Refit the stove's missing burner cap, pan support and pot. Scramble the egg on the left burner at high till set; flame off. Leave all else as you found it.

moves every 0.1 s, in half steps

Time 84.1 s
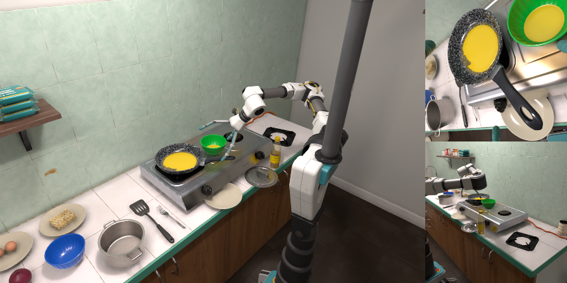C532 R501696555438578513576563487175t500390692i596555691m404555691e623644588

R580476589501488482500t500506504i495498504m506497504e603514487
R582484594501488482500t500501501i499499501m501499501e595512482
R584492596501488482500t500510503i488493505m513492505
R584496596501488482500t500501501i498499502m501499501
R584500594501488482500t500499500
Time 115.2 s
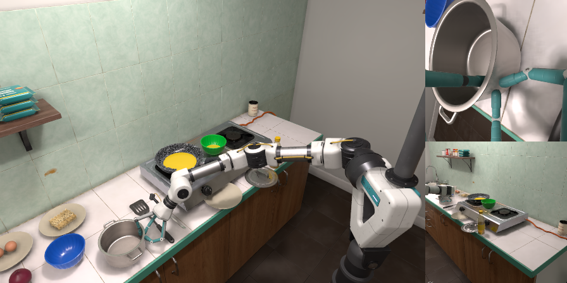C532 R416750447436572472566569529013t500486668i510506667m489507667e544680501

Rt500503498i499499499m502499499
Rt500510495i495497496m505496496
Rt500515492i490494493m510493493
Rt500514492i489493493m511492493
R504494498t500514492i493493497m509492496
R504490498m508492497
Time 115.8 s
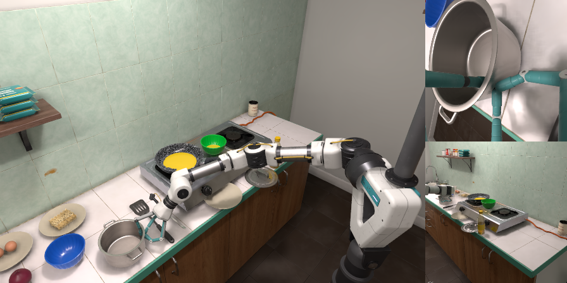C532 R416750447437572472566569529004t500489667i504504663m494505663e543680501

R504480498t500514491
R502470498
R502458498
R504452496
R504454496i494492498m507491497
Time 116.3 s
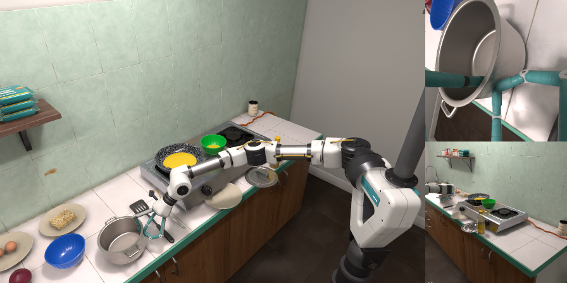C532 R416744447437572473566569529004t500488668i504504663m494504664e543677503

R504460498
R504474498
Rt500515489i496492498m507493497
hold
Ri498492499
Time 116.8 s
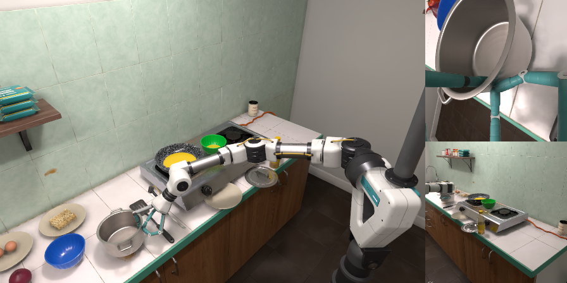C532 R416740447437572472566569529003t500488668i502504663m493502664e543675504

hold
R504494498
R508490505500502502500t500516488i499491500m508495498
R513484511
R521474521500506502500i500490500e512482533
